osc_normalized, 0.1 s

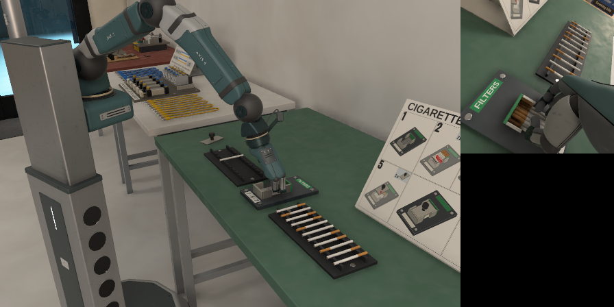R 202 -602 30, 38 25 -89, -42 -81 -41, 3, tips 17 33 106, 18 59 108, 6 43 69. Base. Camera -685 -1253 590, 68 62 -38, 66 -75 -6

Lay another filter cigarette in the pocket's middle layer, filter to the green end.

[0.008, 0.004, 0.034, 0.000, 0.000, 0.000, 0.93, 0.000, 0.000, 0.000, 0.000, 0.000, 0.000, 0.000, 0.000, 0.000, 0.000, 0.000, 0.000]
